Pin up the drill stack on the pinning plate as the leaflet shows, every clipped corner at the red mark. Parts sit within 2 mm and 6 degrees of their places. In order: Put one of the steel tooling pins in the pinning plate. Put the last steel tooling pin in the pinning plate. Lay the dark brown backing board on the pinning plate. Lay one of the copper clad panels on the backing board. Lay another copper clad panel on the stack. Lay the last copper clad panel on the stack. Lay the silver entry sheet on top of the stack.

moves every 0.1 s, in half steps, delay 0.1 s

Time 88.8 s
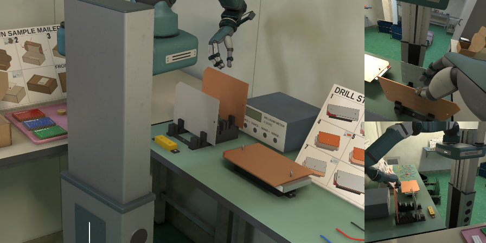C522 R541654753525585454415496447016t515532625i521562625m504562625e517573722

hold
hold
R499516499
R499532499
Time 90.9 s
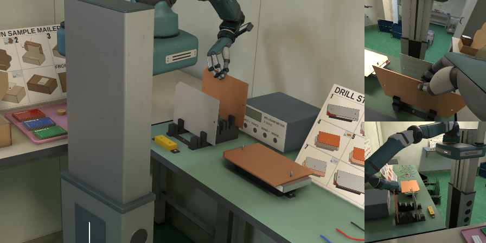C522 R540662753525585454415496447000t515543624i520553625m504554625e517581722

R501482501
R501462501
R503434500
R504414493
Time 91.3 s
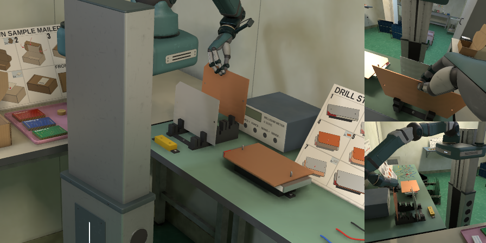C522 R540657753525585454415496447000t515543624i521553625m505554625e517577722

R511414465507502502500
R516426432514504500500
R519446404518508499500
R524466389520510498500
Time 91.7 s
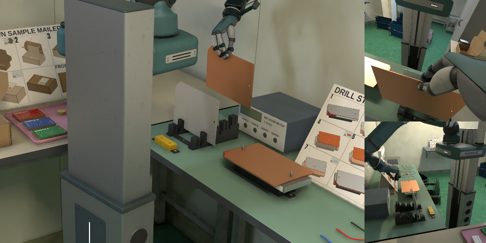C522 R543641744524589460414500448000t515543624i521553625m505554625e519551718

R528480385523512495500
R530488386526514492500
R531496388527518488500
R532502392526520484500
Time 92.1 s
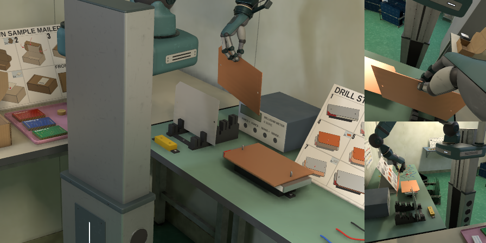C522 R550637717526594477410515460000t515543624i521553625m505554625e523520696

R531508399524522482500
R529512406525522479500
R528516410523522478500
R526518414522520476500
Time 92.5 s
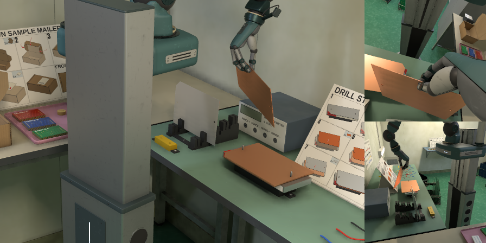C522 R556640699535593488408532477000t515543624i521553625m505554625e524511683

R523522420520520475500
R522526424519522474500
R522528427516522474500
R521530430515522472500
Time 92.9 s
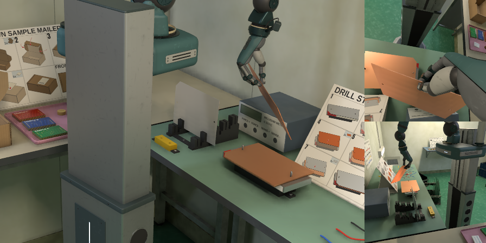C522 R562645681551586494414551497000t515543624i521553625m505554625e526506671

R520532434513522471500
R520536437512522469500
R518542438511520468500
R517546442511520468500
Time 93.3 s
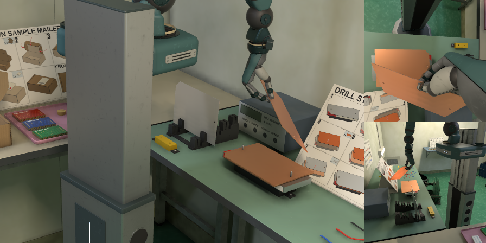C522 R567652667567574493428567516000t515543624i521553625m505554625e531507663

R514548448509518466500
R510552452509514463500
R504556460508510462500
R498558469505506462500
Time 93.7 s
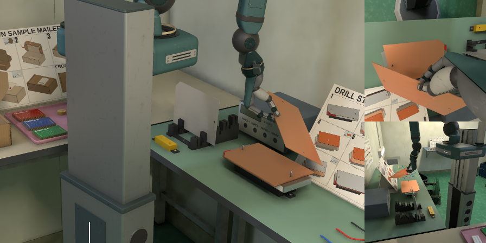C522 R571663656584553488452583529000t515543624i521553625m505554625e548522658

R489560477502498462500
R478558485500490462500
R465552492494484464500
R455546496488478470500
